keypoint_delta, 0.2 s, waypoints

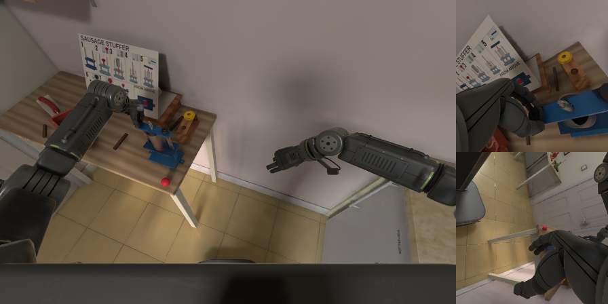R 182 596 325, -2 93 37, -95 10 -31, 60, tips 13 3 104, 20 75 106, 5 76 105, -9 34 55, -18 33 50. L -334 564 500, -5 99 -14, 3 -14 -99, 24, tips 12 -19 105, 21 -54 106, 5 -57 105, -9 -36 47, -18 -35 43. Base. Head 0 57. Camera 789, 0 84 54, 100 0 0

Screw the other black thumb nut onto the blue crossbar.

R500500500500500500500500500t500500500i500499500m500501500r500500499l500500500 L494500491514505514504499523t500501500i500499500m500497500r500500500l501501501 B500500500
